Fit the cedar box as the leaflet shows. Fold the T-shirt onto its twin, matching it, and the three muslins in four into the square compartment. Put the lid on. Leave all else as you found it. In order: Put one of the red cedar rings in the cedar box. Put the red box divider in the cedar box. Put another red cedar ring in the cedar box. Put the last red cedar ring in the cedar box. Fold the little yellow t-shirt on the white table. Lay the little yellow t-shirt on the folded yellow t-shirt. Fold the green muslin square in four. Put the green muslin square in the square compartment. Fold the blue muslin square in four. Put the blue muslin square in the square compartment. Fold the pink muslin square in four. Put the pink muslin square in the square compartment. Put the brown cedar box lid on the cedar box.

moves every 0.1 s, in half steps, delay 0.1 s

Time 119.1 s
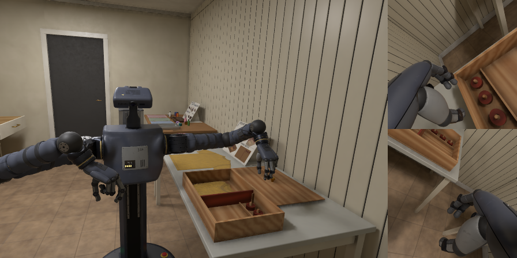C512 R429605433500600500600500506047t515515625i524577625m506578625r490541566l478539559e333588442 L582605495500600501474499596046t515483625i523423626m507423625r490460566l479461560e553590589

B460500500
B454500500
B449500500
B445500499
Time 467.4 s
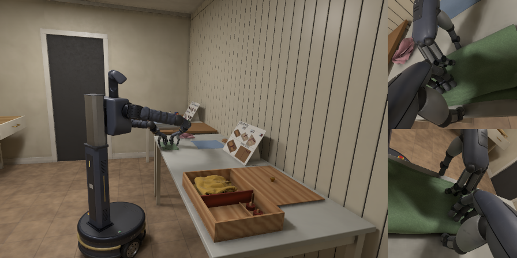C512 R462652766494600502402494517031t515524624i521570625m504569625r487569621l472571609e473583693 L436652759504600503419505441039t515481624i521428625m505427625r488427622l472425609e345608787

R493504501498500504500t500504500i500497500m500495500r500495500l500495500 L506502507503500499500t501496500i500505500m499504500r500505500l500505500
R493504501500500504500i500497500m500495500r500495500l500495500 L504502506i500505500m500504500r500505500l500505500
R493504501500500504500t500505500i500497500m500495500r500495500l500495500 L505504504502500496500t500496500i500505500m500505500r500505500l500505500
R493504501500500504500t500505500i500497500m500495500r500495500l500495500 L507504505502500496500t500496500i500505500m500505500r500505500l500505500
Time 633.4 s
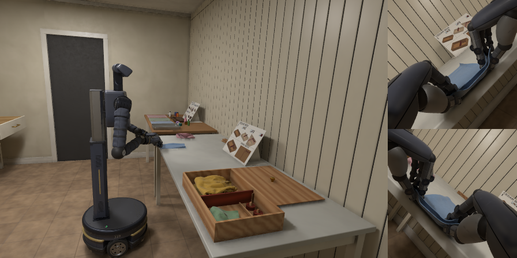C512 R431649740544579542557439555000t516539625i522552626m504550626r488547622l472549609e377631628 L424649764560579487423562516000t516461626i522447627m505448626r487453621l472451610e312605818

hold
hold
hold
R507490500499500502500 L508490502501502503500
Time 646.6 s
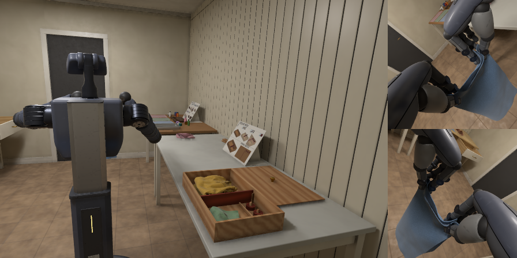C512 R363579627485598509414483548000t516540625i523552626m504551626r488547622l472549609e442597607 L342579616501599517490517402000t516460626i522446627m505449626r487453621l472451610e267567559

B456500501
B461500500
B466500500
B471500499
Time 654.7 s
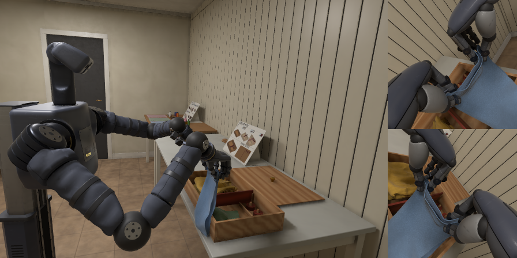C512 R527594458517596520562474574000t517541625i523553626m504550626r488547622l472549609e464601381 L521595482525597493407526527000t516460625i522446627m505449626r487453621l472451610e447576560

R547524510504502495500 L544520513498500493500
R547524510504502495500 L544520513498500493500
R545522509506502496500 L542520514498500493500
R544520508506502496500 L540520513498500493500
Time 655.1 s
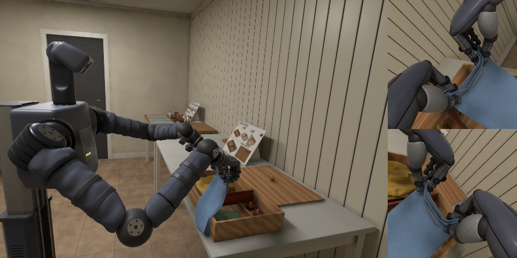C512 R537599461519595523562470573000t517541625i523553626m504550626r488547622l472549609e465601384 L530599484529595491409530527000t516460625i522446627m505449626r487453621l472451610e447579559

R542520508504502495500 L539520511498498493500
R540522507504502495500 L539518511497498495500
R539522509e509490510 L538518513497500495500
R541522510503502497500e513484504 L538520513498500493500
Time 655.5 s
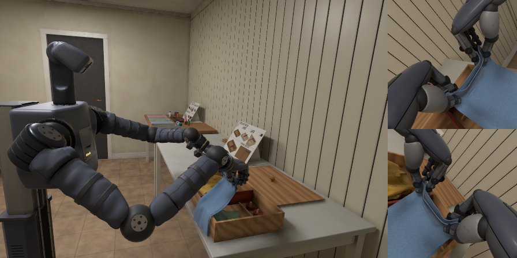C512 R546603463522594527561465571000t517541625i523553626m504550626r488547622l472549609e466600388 L539603487533594490410534526000t516460625i522446627m505449626r487453621l472451610e447581557

R542520508504502495500e510486508 L539520511
R540520507504502495500 L539518511497500495500
R540522507505502497500 L539518511498500493500
R538522507503502497500 L536520512
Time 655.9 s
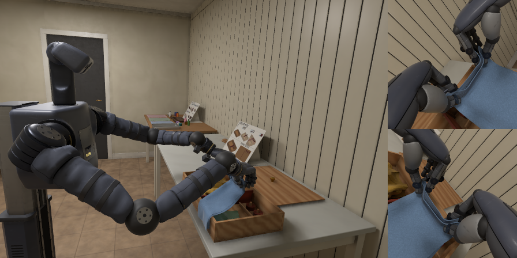C512 R556607466525592529560462570000t517540625i523553626m504549626r488547622l472549609e469596392 L549607490537592489411538526000t516460625i522446627m505449626r487453621l472451610e449583554

R532514506503502497500 L528516510499500496500
R522510503 L521510507
R510506501501500498500
hold
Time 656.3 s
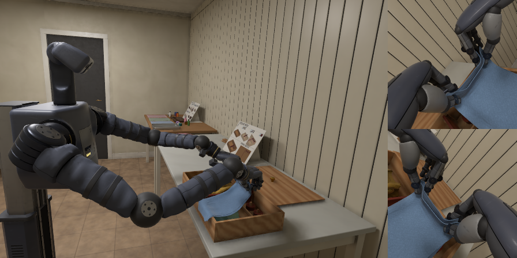C512 R562610468526592531560460569000t517540625i523553626m504549626r488547622l472549609e470594395 L554610491539592488412540526000t516460625i522446627m505449626r487453621l472451610e450583552

hold
hold
hold
hold
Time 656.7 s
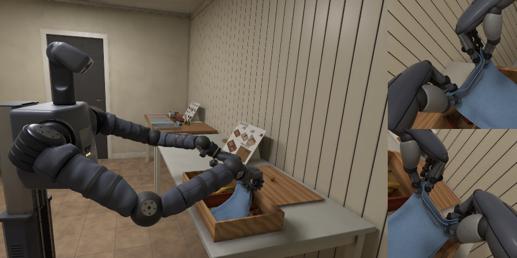C512 R562610468526591531560459569000t517540625i523553626m504549626r488547622l472549609e470594395 L554610491539591488412541526000t516460625i522446627m505449626r487453621l472451610e450583552

hold
hold
hold
hold
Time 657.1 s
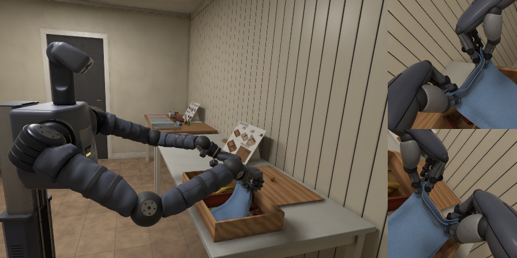C512 R562610468526591531560459569000t517540625i523553626m504549626r488547622l472549609e470594395 L554610491539591488412541526000t516460625i522446627m505449626r487453621l472451610e450583552

hold
R504502499 L506502502
R512502502501500498500 L511502504499500497500e504492499
R518500502503500497500 L517500506e505492497
R521500505 L522500510499500496500
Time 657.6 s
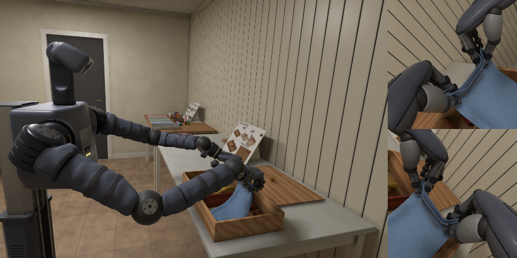C512 R564611468527591532559458569000t517540625i523553626m504549626r488547622l472549609e471593397 L557610492540591488413542526000t516460625i522446627m505449626r487453621l472451610e451582551

R525502506503502499500 L525502508
R525502506503502497500 L525502508499500496500
R526502505503500497500 L525502508
R524500504 L523502508499500497500
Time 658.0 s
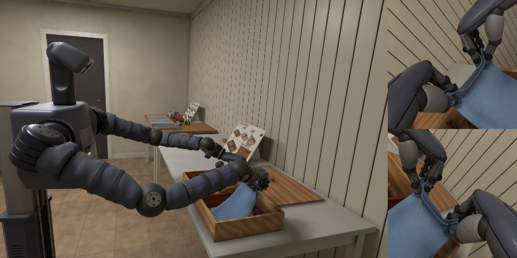C512 R570611470528590534559456568000t517540625i523553626m504549626r488547622l472549609e473589401 L562611494542590487414544526000t516460625i522446627m505449626r487453621l472451610e453582549

R518500504501500498500 L519500506499500497500
R512500502501500498500 L513500504
R506500502 L505500504501500498500
hold
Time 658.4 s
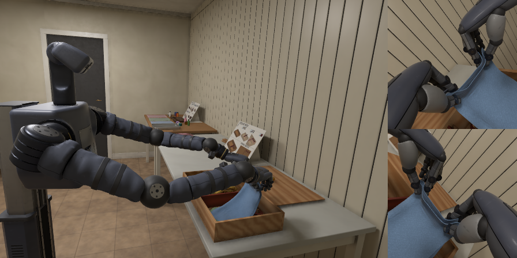C512 R573611471529589534558455568000t517540625i523553626m504549626r488547622l472549609e474585405 L565611494543589487415545525000t516460625i522446627m505449626r487453621l472451610e454581547

hold
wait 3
R499500497
R493504496 L492504497
R485510493 L485510495
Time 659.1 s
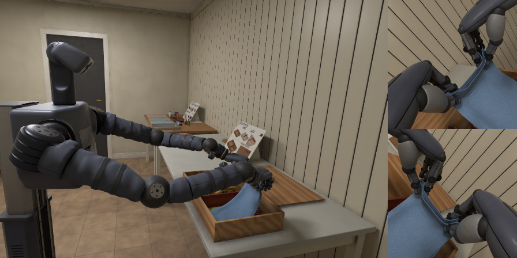C512 R572611470529589534558455567000t517540625i523553626m504549626r488547622l472549609e474585404 L565611494544589487415546525000t516460625i522446627m505449626r487453621l472451610e454582547

R476516490 L475516492
R468518487 L468520489
R466522488 L466520488
R466522488 L466522488
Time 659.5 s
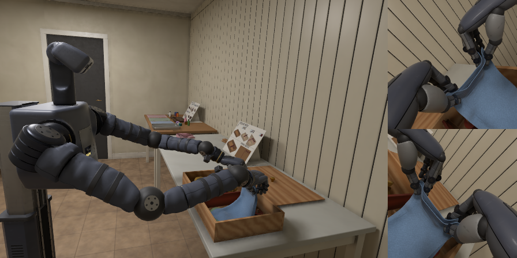C512 R566616468530589534558455567000t517540625i523553626m504549626r488547622l472549609e470595398 L558616492544589487415546525000t516460625i522446627m505449626r487453621l472451610e450587549

R466522488 L468522489
R467522487 L468520489
R468522489499500502500 L468520489501500503500
R468520489 L468520489e487510508
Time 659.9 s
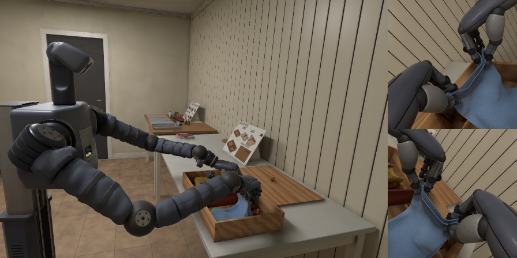C512 R559621466529589534559455568000t517540625i523553626m504549626r488547622l472549609e465602392 L551620489543589487414545525000t516460625i522446627m505449626r487453621l472451610e446592551

R468520489497500501500 L470518490501500503500
R470520488 L470520490
R472518490499500502500 L472520490501500504500
R472518490499500504500 L473520491
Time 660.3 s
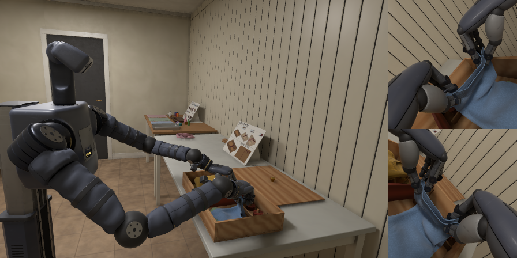C512 R552625464528590533559456568000t517540625i523553626m504549626r488547622l472549609e460607388 L545625487541590488413543525000t516460625i522446627m505449626r487453621l472451610e443594552

R473520491497500503500 L473518491501500503500
R475520492497500503500 L473520491501500503500
R477520492497500503500 L477518492501500504500
R477518492497500503500 L477518494501500504500
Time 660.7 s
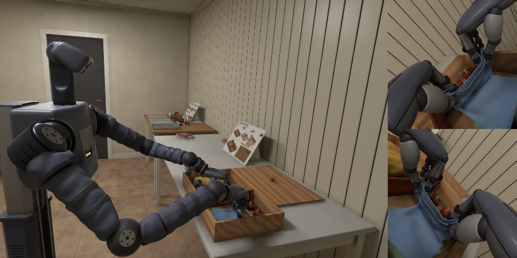C512 R547629462527591531560459569000t517540625i523553626m504549626r488547622l472549609e457610386 L540629485540591488413541526000t516460625i522446627m505449626r487453621l472451610e440597552

R477520492497500503500 L477518494501500504500
R479518493497500501500 L479520493501500504500
R479518493497500503500 L479520493503500505500
R481518494497500503500 L481518494
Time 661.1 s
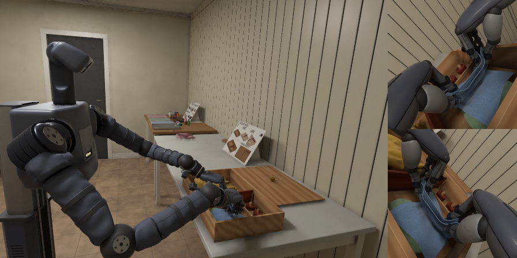C512 R542633460525592529561462569000t517540625i523553626m504549626r488547622l472549609e454612383 L535633484536592489411538526000t516460625i522446627m505449626r487453621l472451610e438599553

R485514495 L485514495501502503500
R489510496497500501500 L488510498
L494504500
hold
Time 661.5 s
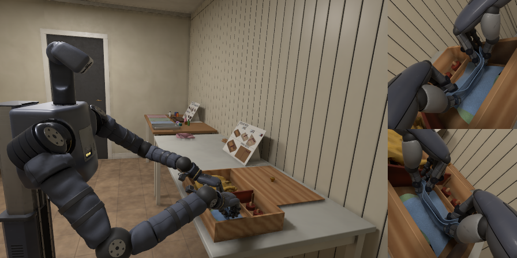C512 R539636459523593527561464570000t517541625i523553626m504549626r488547622l472549609e452614382 L532636483535593489411536527000t516460625i522446627m505449626r487453621l472451610e437601553

hold
R508492501 L508492503
R516484503503500499500 L515482505501500498500
R523474506503500497500 L523474508499500496500
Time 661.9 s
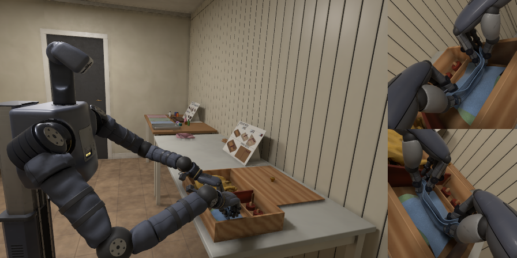C512 R540635460524593528561464570000t517541625i523553626m504549626r488547622l472549609e452614382 L533635483535593489411537526000t516460625i522446627m505449626r487453621l472451610e437600553

R531468508504500495500 L528468510497500495500
R533464509504500495500 L532466511497500495500e518478502
R533466507505500497500 L534466512499500496500
R535468508505500497500 L534468512499500496500
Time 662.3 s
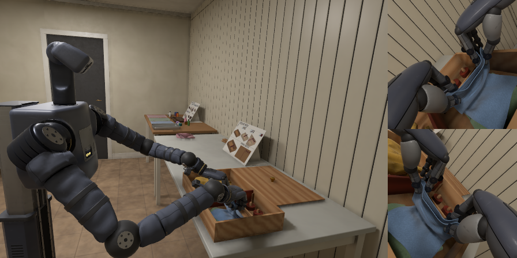C512 R548627462526591531560459569000t517540625i523553626m504549626r488547622l472549609e458609385 L540627486539591488412540526000t516460625i522446627m505449626r487453621l472451610e441596553

R535472508503500497500 L535472510497500495500
R535474508503500497500 L535474510497500495500
R537476510503500497500 L536474512499500496500
R537478508503500497500 L536478512499500496500
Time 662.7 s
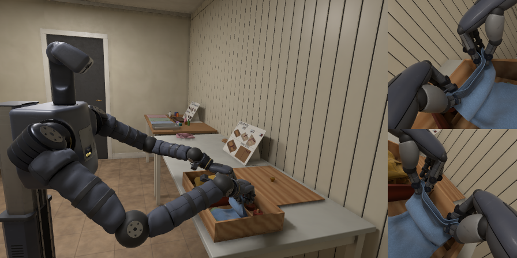C512 R555622464528590533559457568000t517540625i523553626m504549626r488547622l472549609e462605389 L547622487542590487414543525000t516460625i522446627m505449626r487453621l472451610e444593552

R535482508 L535482510
R521496505501500498500 L521496507
R506512500 L506512502
R492524497 L492526497
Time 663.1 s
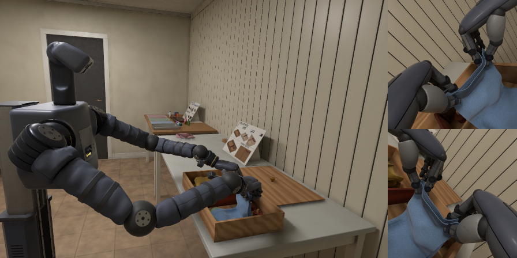C512 R561620465529589534558455568000t517540625i523553626m504549626r488547622l472549609e466600393 L553619489543589487414545525000t516460625i522446627m505449626r487453621l472451610e447590550

R483530494 L483532494
R477532492497500501500 L477532492502500501500
R477530492 L477530494501500503500
R479526493497500501500 L479528495501500504500
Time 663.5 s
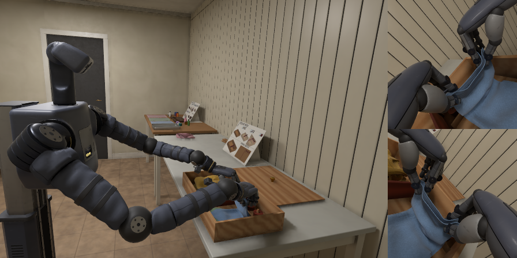C512 R557627464528590533559456568000t517540625i523553626m504549626r488547622l472549609e462605391 L549627488542590487414544525000t516460625i522446627m505449626r487453621l472451610e444595550

R479524493497500503500 L477526494
R477522492497500503500 L477522492501500504500e492506506
R475522494497500503500 L477520494503500505500
R475520494497500503500 L477518494503500505500
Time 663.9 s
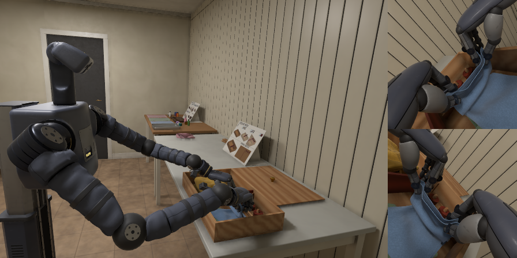C512 R552632463527591531559459569000t517540625i523553626m504549626r488547622l472549609e460608389 L545632486540591488413541526000t516460625i522446627m505449626r487453621l472451610e443597550

R477518492497500503500 L475518494501500504500
R477518492494500504500 L477518492501500504500
R479516495 L479518495503500505500
R482514496497500503500 L482514496503500505500
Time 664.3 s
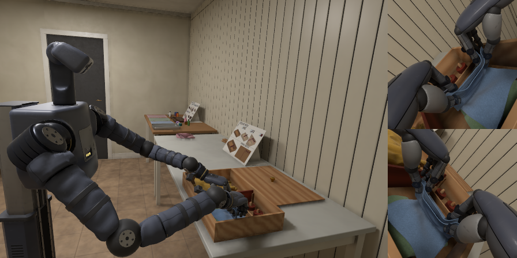C512 R546637461524593528561462570000t517541625i523553626m504549626r488547622l472549609e456611386 L539636485536593489411538526000t516460625i522446627m505449626r487453621l472451610e440600551

R487510496 L486510497
hold
L498500499
hold
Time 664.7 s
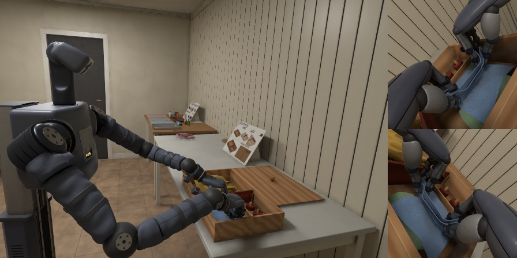C512 R545638461523593528561464570000t517541625i523553626m504549626r488547622l472549609e455612385 L537638484535593490411536526000t516460625i522446627m505449626r487453621l472451610e439600551

hold
Rt503537480 Lt504460478m500511494
Rt501525487i497485493m500496496r499506501l499506501 Lt503472486i498516493m500503496r500494501l499495500
Rt499501497i498504499m500511499r499516501l498514501 Lt500498496i499498498m500489499r500486502l498483501
Rt498483500i499517499m500520500r499523500l500520500 Lt499517499i499485499m500480501r500478501l500476500
Rt498479501i500517500m500517500r500517499l501519499 Lt498521500i499483499m501484501r500485500l501483500
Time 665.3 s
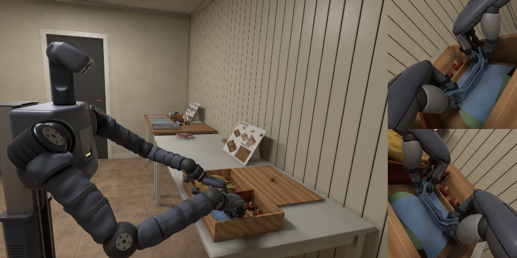C512 R545638461523593528561464570000t516541623i521556626m504556625r487557623l471558610e455612385 L537638484535593490411536526000t516459623i523443626m504444624r487444623l470441610e439600551

Rt499480501i500516499m500514500r501511499l502511499 Lt499520501i498484499m501487501r501492499l501491499
Rt500492500i500506499m500506500l501506500 Lt500508500i499494499m501495500r500494499l501496499
Rt500499500i500501499 Li499499500
Ri500499500l500501500 Lt500499501
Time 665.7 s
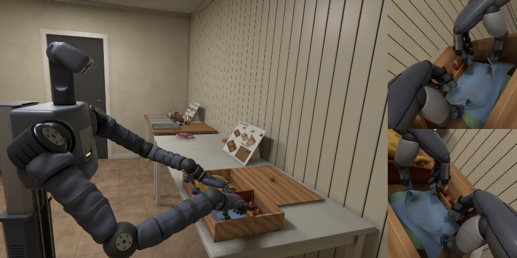C512 R545638461523593528561464570037t515520624i521573625m504572625r487572622l472574609e455612385 L537638484535593490411536526037t515479624i521427625m504428625r487430622l472427609e439600551

Lt500499500r500499500
Lt500499500
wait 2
R496500501 L496498499
R492500499497500501500 L492498497499500502500
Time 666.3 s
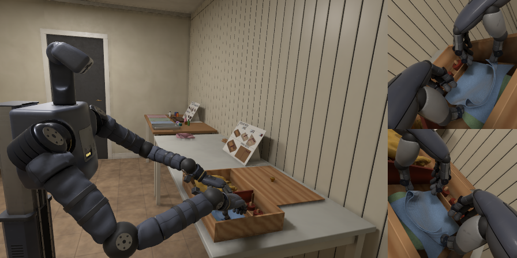C512 R544638461523593528561464570035t515522624i521572625m504572625r488573622l472574609e455612385 L537638484535593490411536526035t515478624i521428626m504428625r487428621l472426609e439600551

R489498496 L490498499501500503500
R486494497499500502500 L486498497501500503500
R484496497497500503500 L484496497501500503500
R484494497 L484494497501500504500
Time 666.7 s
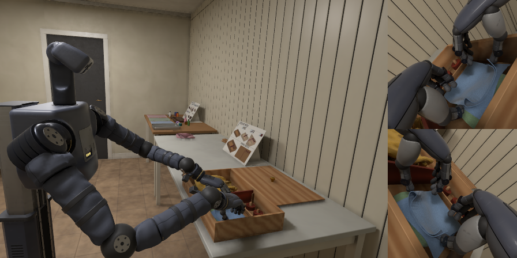C512 R542637460522594526562466571035t515522624i521572625m504572625r488573622l472574609e454613384 L534637484533594490410535526035t515478624i521428626m504428625r487428621l472426609e439600551

R484490497497500501500 L484490497501500504500
R484484497497500503500 L485484495501500504500
R484478497497500503500 L484478497503500505500
R488470498497500503500 L486470497503500505500
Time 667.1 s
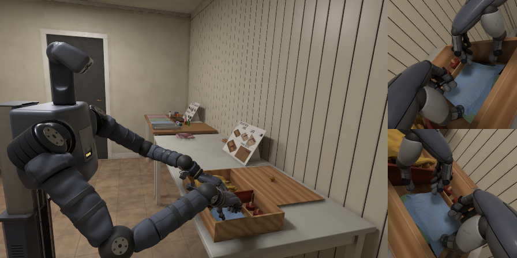C512 R538635459520595524562469572035t515522624i521572625m504572625r488573622l472574609e453613382 L531635483530595491409531526035t515478624i521428626m504428625r487428621l472426609e438599553

R494458498496502505500 L493458502501498504500
R501446496497504503500 L500446506501496504500e516470510
R506440496497506503500 L503440510501494504500
R507440498497506503500 L503442510501494504500
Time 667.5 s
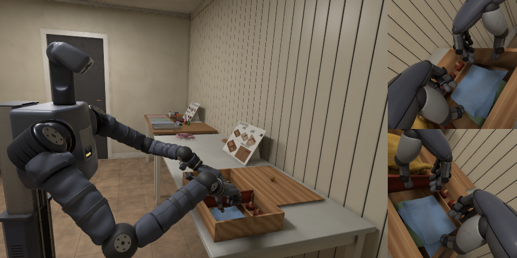C512 R537625458519596521564472571035t515522624i521572625m504572625r488573622l472574609e456611382 L530624484527596493407528525035t515478624i521428626m504428625r487428621l472426609e441595554

R506452500497504501500 L502452507501496503500
R504468499 L501468504501498503500
R503484499 L501484503
R500494500
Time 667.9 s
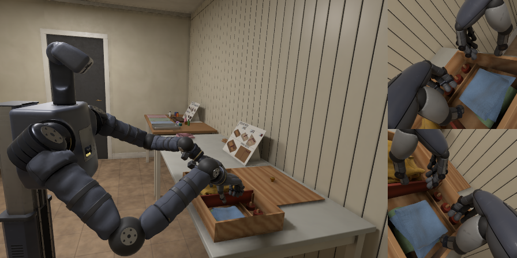C512 R539616458518596519567473570035t515522624i521572625m504572625r488573622l472574609e460607383 L530615485525597494406526522035t515478624i521428626m504428625r487428621l472426609e444590555

R498500499499502502500
hold
R500500500500500500500
hold
B501500503
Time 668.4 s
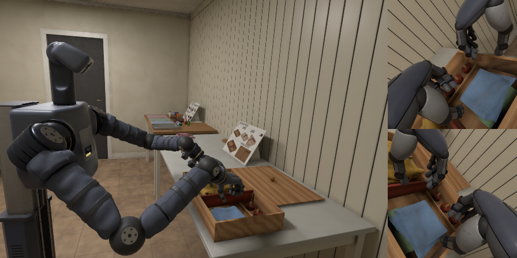C512 R539615458518597519567474569035t515522624i521572625m504572625r488573622l472574609e460606383 L530615485525597494406526522035t515478624i521428626m504428625r487428621l472426609e444590555

B502500508
B504500514
B506500520
R501500503 L501500503 B507500526
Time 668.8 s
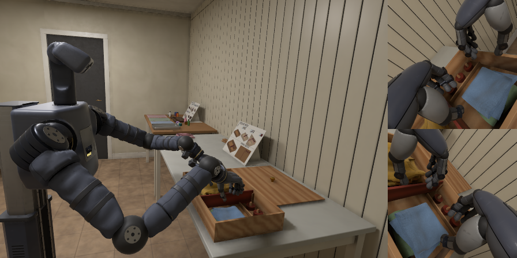C512 R539615463517597520565474571035t515522624i521572625m504572625r488573622l472574609e464606386 L530615490525597494405526520035t515478624i521428626m504428625r487428621l472426609e441590558

B508500531
R498500504 B510500536
L497498501 B512500541
L499500502 B513501546
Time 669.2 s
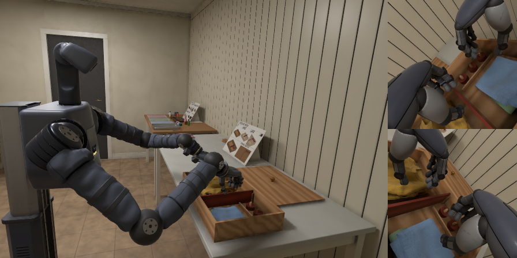C512 R541615478516597521559474577035t515522624i521572625m504572625r488573622l472574609e472606394 L530615503526597497404526512035t515478624i521428626m504428625r487428621l472426609e436590563

B514501550
B515501554
L499500502 B516501558
B517501563
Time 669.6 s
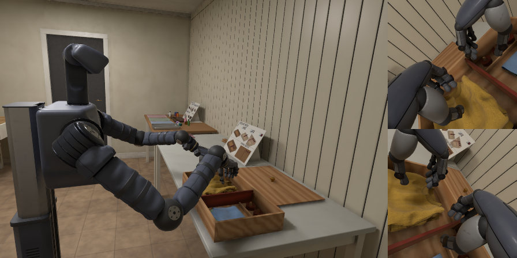C512 R541616508512597523544474586035t515522624i521572625m504572625r488573622l472574609e489606416 L525615531526597501404526494035t515478624i521428626m504428625r487428621l472426609e420590574

R499500502 L499500502 B519501566
B520501569
B520501573
R499500501500498500500 B521502576
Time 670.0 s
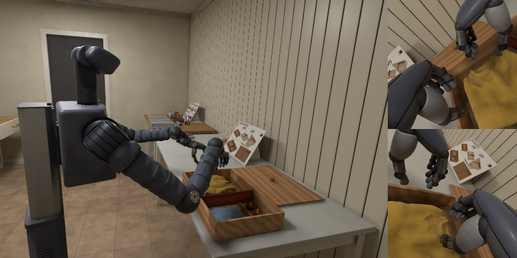C512 R535616538507597525528474592035t515522624i521572625m504572625r488573622l472574609e499606435 L515615558525597506406526477035t515478624i521428626m504428625r487428621l472426609e406590581

B522502578
R498498501 B522502578
L498500501 B523502580
B523502582
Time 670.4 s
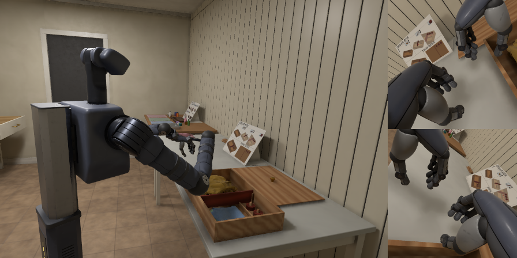C512 R515616581500597526501474597035t515522624i521572625m504572625r488573622l472574609e510606477 L491615595523597512416526453035t515478624i521428626m504428625r487428621l472426609e377590587

B523502582
B523502583
B524502583
B524502583
